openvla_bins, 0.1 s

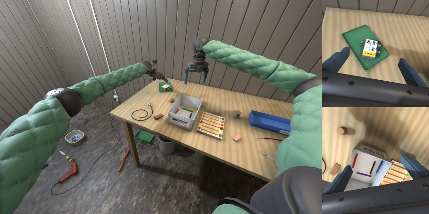R 219 -165 738, 0 80 60, 99 -9 11, 110. L 3 -235 951, 52 16 84, 74 41 -54, 110. Camera 516, 0 -80 -60

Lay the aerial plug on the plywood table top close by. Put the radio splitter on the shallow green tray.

128 128 128 128 128 128 255 127 127 124 128 128 128 255
